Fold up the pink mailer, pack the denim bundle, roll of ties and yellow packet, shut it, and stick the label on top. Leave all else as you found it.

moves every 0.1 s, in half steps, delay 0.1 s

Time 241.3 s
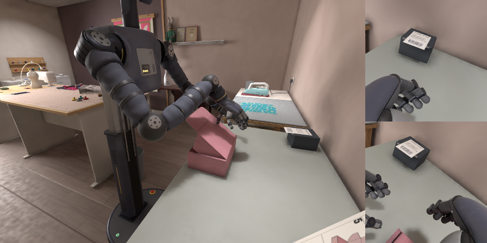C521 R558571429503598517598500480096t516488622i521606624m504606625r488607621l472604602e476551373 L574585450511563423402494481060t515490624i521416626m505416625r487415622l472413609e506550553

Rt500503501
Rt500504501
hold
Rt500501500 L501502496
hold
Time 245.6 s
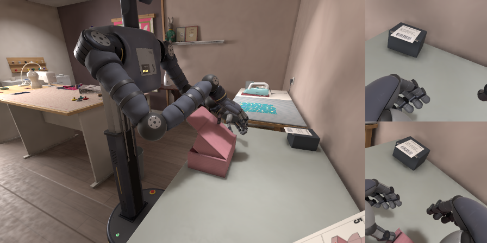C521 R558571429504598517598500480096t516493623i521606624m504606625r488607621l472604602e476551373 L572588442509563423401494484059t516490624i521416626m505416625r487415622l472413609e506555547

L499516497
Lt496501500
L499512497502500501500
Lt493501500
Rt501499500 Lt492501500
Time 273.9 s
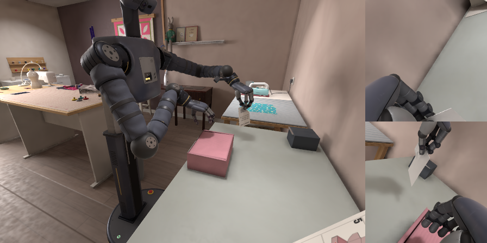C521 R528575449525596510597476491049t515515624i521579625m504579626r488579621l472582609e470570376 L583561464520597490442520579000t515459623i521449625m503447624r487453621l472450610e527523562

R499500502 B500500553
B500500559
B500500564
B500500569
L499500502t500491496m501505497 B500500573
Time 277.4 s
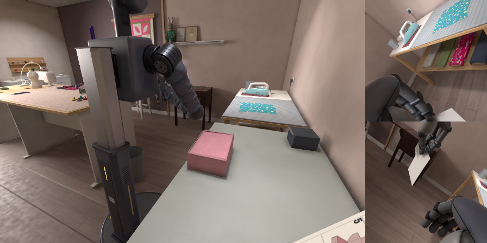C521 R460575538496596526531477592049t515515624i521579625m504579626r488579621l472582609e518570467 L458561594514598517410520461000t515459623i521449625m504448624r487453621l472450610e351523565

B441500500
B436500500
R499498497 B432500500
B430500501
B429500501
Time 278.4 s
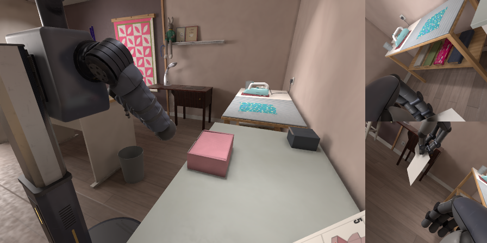C521 R423575478496596526531476592049t515515624i521579625m504579626r488579621l472582609e483570408 L421561535514597517410520461000t515459623i521449625m504448624r487453621l472450610e315523506

B455500501
B463500500
B472500500
B482500500
B492500500
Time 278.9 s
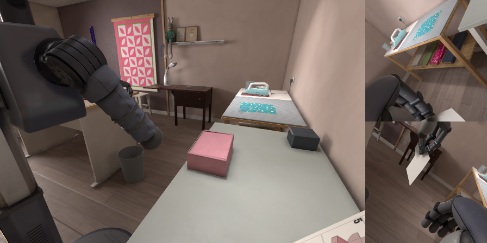C521 R412575461496596526531476592049t515515624i521579625m504579626r488579621l472582609e471570389 L410560517514597517410520461000t515459623i521449625m504448624r487453621l472450610e303523487

B498500493
B500500479
L504502501500502500500 B500500461
R503500497 B500500446
L504498495 B500500436
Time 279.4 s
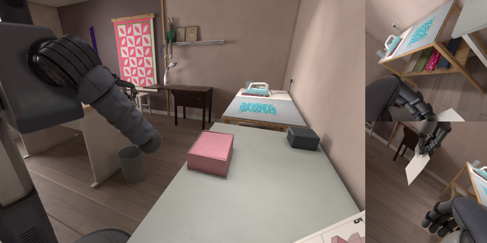C521 R418575458498596526538476590049t515515624i521579625m504579626r488579621l472582609e470570382 L420561514516597516407520468000t515459623i521449625m504448624r487453621l472450610e308523489

R503500497 B500500432
L503500499 B500500433
B500500439
B500500449
B500500464
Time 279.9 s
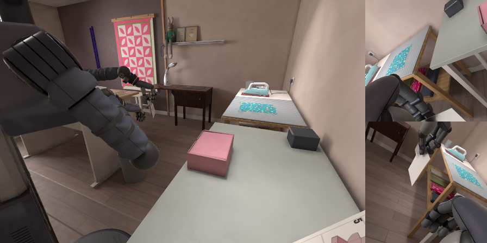C521 R438575446504596526558476578049t515515624i521579625m504579626r488579621l472582609e471570360 L454561500519598512402520491000t515459623i521449625m504448624r487453621l472450610e339523503

L497500501 B500500481
R497500501 L497500503
R497500503 L494500504
hold
hold
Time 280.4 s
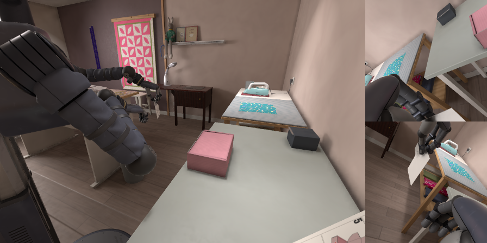C521 R442575443505596526562476575049t515515624i521579625m504579626r488579621l472582609e470570354 L459561496520597511402520496000t515459623i521449625m504448624r487453621l472450610e348523505

hold
R538492477496500501500 L525478471501516498500
R572484457490500499500 L548458442504530495500
R589480446488502498500 L561452428505536493500
R589480446488502498500e554466447 L565458423504534495500
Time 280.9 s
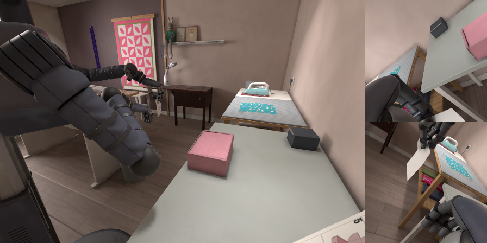C521 R451573437506597521562479576049t515515624i521579625m504579626r488579621l472582609e474568349 L466555489523597509403522510000t515459623i521449625m504448624r487453621l472450610e352523506

R588482448485502499500e553460444 L565466421502528494500
R587482450485500499500e548458440 L564476419500520494500
R585484449486500497500e541458436 L566490419499512496500
R586486447488502498500e536458434 L569498416499506497500t500491497i499508497
R587490445488502498500e530456432 L570502414499504497500
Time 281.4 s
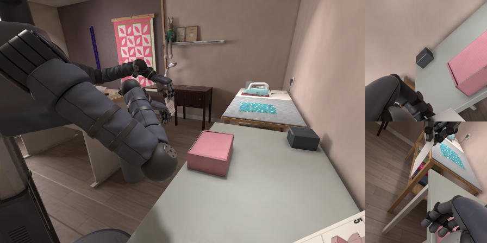C521 R474568423508599509562488577049t515515624i521579625m504579626r488579621l472582609e487558334 L484549468529596505408526529000t515459623i521449625m504448624r487453621l472450610e373525504

R585496443488502498500 L569504416499504496500
R585500445488502498500 L569504418499504496500
R585504445485502499500 L567504417t500489497
R585508445485502499500 L567502415499504496500t500490497i499507497
R584510442488500498500 L569504416499504496500e578500447
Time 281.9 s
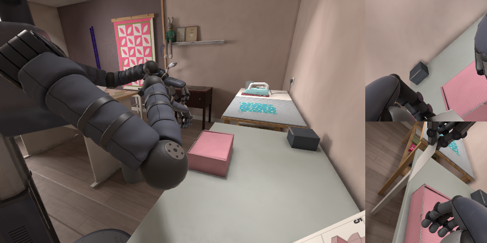C521 R498568408509600497563497577049t515515624i521579625m504579626r488579621l472582609e493546315 L502550445531595503410528532000t515460624i521450625m504448624r487453621l472450610e397529494

R582514440488500498500 L569504416499504497500t500488496i499508496
R580516439488502498500 L569502416499504496500t501486495i499510496
R578520440488502498500 L567504415t501484494i500511495m501506497r500501500
R576522440488502498500 L564506420498502493500i500511495
R577524438488502498500 L551510439491502484500i499512495l500501500
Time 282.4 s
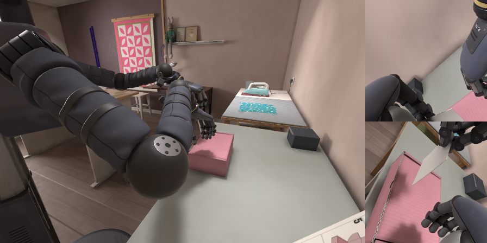C521 R520573392510598486564504577049t515515624i521579625m504579626r488579621l472582609e492536301 L521551423534594502411531535000t515459624i521450625m505447624r487453621l472450610e417529477

R571524442488500498500 L533520461483500475500i498511495
R544514464 L515524482479498469500
R514502490496500499500 L502524494478498467500
L496524501478496467500
L497526501477496469500
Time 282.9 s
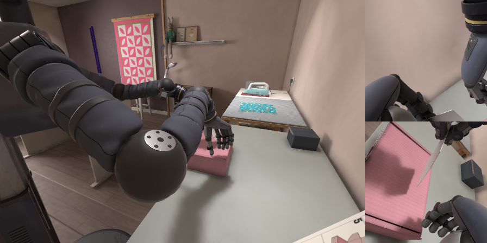C521 R532577382511597479564509576049t515515624i521579625m504579626r488579621l472582609e491531295 L529556414555583488422556527000t515459624i521450625m505447624r487454621l472450610e417541468

L498526499477498469500
L498526499477498469500
L496526501477496469500
L497528503479496469500
L497528503480496467500
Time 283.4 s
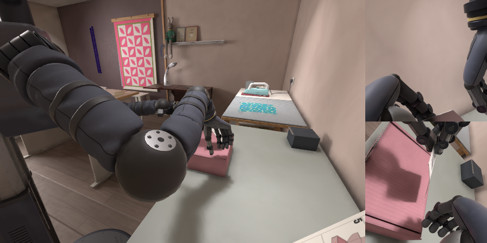C521 R532577382512597479564509576049t515515624i521579625m504579626r488579621l472582609e491531295 L529562414578557474443582510000t515459624i521450625m505447624r487454621l472450610e403564455

L498526499481496470500t501487495i499509496
L498516499488498481500t501485494i499510495
L500504500t500490497i499507497m499505498r500499500
hold
hold
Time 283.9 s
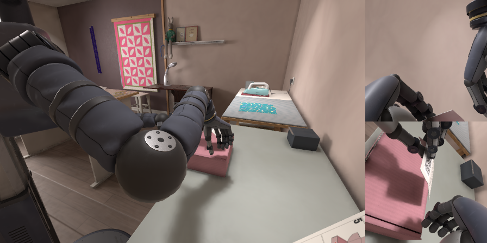C521 R532577382512597479564509576049t515515624i521579625m504579626r488579621l472582609e491531295 L529565414585543470456590501000t515459624i521450625m504448624r487454621l472450610e400569446

Lr500501500
hold
L499498497
L497496497
hold
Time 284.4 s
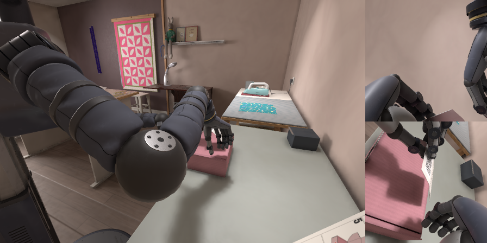C521 R532577382512597479564509576049t515515624i521579625m504579626r488579621l472582609e491531295 L529565414585543470455590501000t514459624i521449625m503448624r487454621l472450610e400569446

hold
hold
L500504500498500499500
R502498507 L501516503496502501500t500492497i499507497m501504498r500499500
R503496516 L500528506491504501500t500494498i500506498e504494512
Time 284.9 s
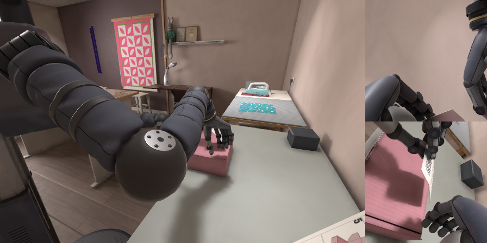C521 R532577382512597479564509576049t515515624i521579625m504579626r488579621l472582609e491531295 L528565413585542470456590500000t514459624i521449625m503448624r487454621l472450610e400569446

R504496520 L501536509490504503500i500505498m501503498e506490519
R504498520500498500500 L499538508491504501500t500495498e507490517
R506496519 L494532506491504495500i499504498e502494511
R505496517 L485530506493502491500t500496499m500502499e498500506
L485526506495500490500e497500503
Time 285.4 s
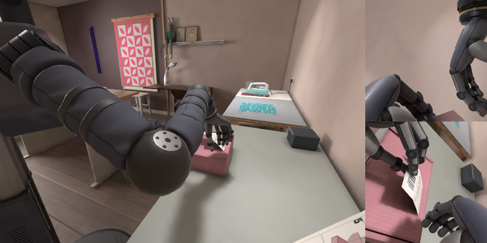C521 R533576387512597479564509577049t515515624i521579625m504579626r488579621l472582609e493533300 L528574415585538464457590494000t515460624i521449625m504448624r487453621l472450610e401568449

R502500507 L487524506497500490500i500503499e497500501
R508500526e510506525 L490518505498500493500
R517504548 L493514502498500495500
R520510558 L497508501
R519516555 L499504502
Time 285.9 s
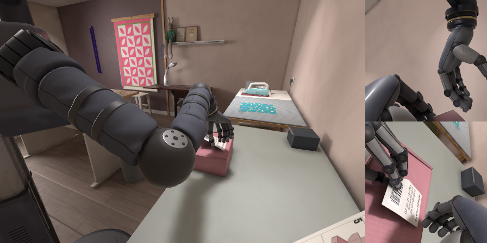C521 R535576394512597479564509577049t515515624i521579625m504579626r488579621l472582609e495535306 L525579416587532463463593492000t515460624i521449625m504447624r487453621l472450610e400568449

R513520541
R508524526
R504524514
R501522504 Le502496507
R500520500
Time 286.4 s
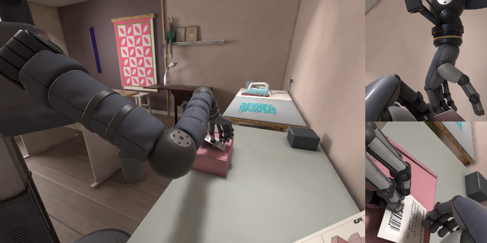C521 R538582402512597479564509577049t515515624i521579625m504579626r488579621l472582609e496540316 L525579416587532463463593492000t515460624i521449625m504447624r487453621l472450610e400568449

R500518500 L500502500
R500516500 L503502499e507494505
R498516499 Le508492507
R498516499 L503500499
R499516497
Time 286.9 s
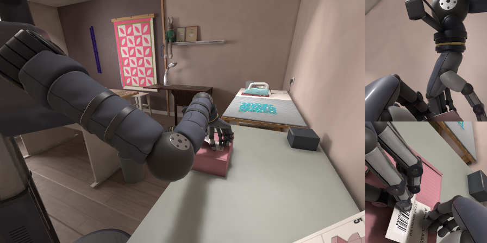C521 R538586403512597479564508577049t515515624i521578625m504579626r488579621l472582609e496542316 L525580416587532463463593492000t515460624i521449625m504447624r487453621l472450610e402567451

R499516497 L503500499
Ri501502501
hold
Ri502503501
Ri502504501 Lm500502499
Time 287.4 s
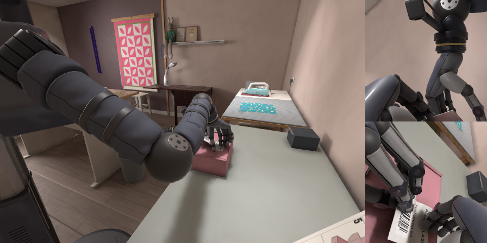C521 R538586403513597481564507577049t515515624i520577625m504579626r488579621l472582609e495542316 L525580416587531463463593492000t515460624i521449625m504447624r487453621l472450610e402566451

hold
L504502501
Ri502505501
L504502501
hold
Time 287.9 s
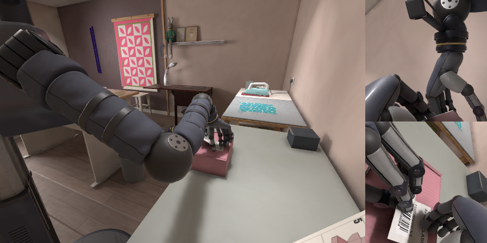C521 R538586403513597481564506577049t515515624i521578625m504579626r488579621l472582609e495542316 L526580416587531463463593492000t515460624i521449625m504447624r487453621l472450610e402566450

Ri502506500
hold
Lt500498499i500501499m500501499
Lt499500500i500501500m500501500
Ri502506501 Lt500502500i500498500m500498500r500498500l500498500
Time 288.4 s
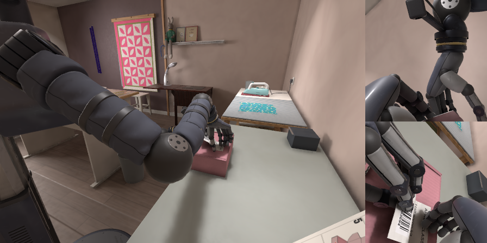C521 R538586402513597481564507577049t515515624i521578625m504579626r488579621l472582609e495542316 L526580416587531463463593492000t515460624i521449625m504447624r487453621l472450610e402566450

Lt500503500i500497500m500497500r500497500l500497500
Lt500504500i500496500m500496500r500495500l500495500
Lt500508500i500490500m500492500r500492500l499489500
Ri502507501 Lt501512500i500488501m500490501r500487500l500483500
Lt501512500r500491500l500487500
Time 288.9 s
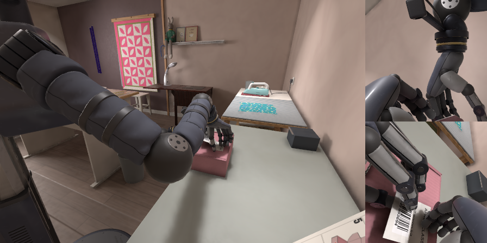C521 R538586402513597481564507577049t515515624i521578625m504579626r488579621l472582609e495542316 L526580416587531463463593492011t514467624i521441625m504440624r488446621l472442610e402566450

Lt502510500r500490501
L502502501i500498500
Lm500499500
Ri502508501 Lt503501500r500498500
L500502500t503499500
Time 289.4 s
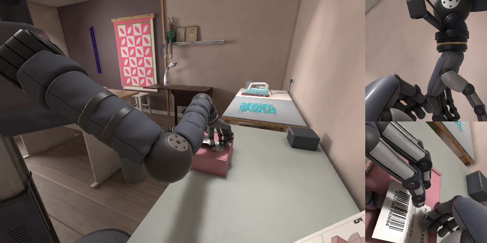C521 R538586402513597481564507577049t515515624i521578625m504579626r488579621l472582609e495542316 L526580416587531463463593492029t514478624i521434626m504434625r487434622l472431610e402566451

L497502501t503498500
L494500504t504497500
Ri502508501 L491500507
L489500507t503498500
Ri502509500 L487500506t502496500
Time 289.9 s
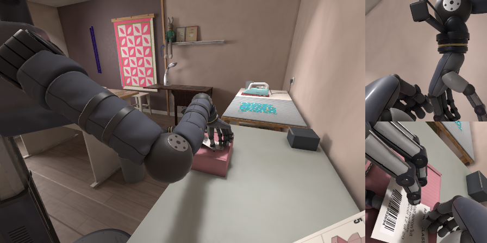C521 R538586403513597481564507577049t515515624i521578626m504579626r488579621l472582609e495542316 L524580417587532463463593492028t516477624i521434626m504434625r487433622l472431610e401567452

L485498507
L486500510t499497500e486502516
L493500508t498499500
L495502507t498500500
L492502506
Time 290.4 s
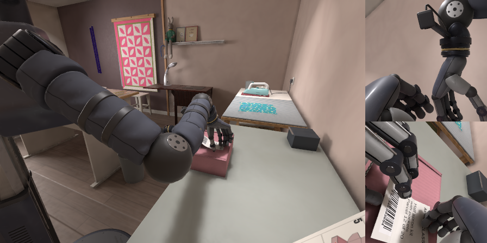C521 R538586402513597481564507577050t515515624i521579625m504579626r488579621l472582609e495542316 L520579418587531463463593492024t516472624i521434626m504434625r487433622l472431610e397568454

Ri501509501 L489500507
L489500509
L487500508
L489502507
hold
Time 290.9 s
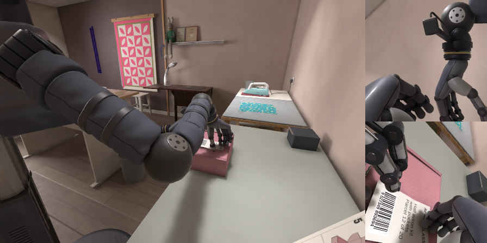C521 R538586402513597481564507577049t515515624i521579625m504579626r488579621l472582609e495542316 L516579420587532463463593492024t515472624i521434626m504434625r487433622l472431610e393569457

hold
hold
hold
hold
L505502504
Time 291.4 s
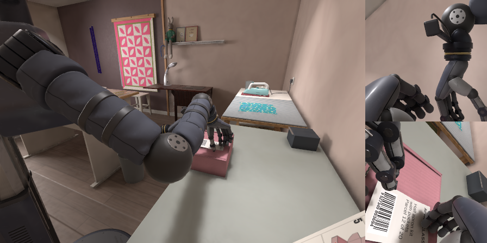C521 R538586402513597481564507577049t515515624i521579625m504579626r488579621l472582609e495542316 L516579420587531463463593492024t515472624i521434626m504434625r487433622l472431610e392569457

hold
hold
hold
R501508498t500501500i500502500m500499499r500495500l500495500 L491492531t500509500i500492500m500492500r500492500l500491500
R502500501499498504500t501512499i500494499m500496499 L482484557t500517500i500483500m500483500r500484500l500483500
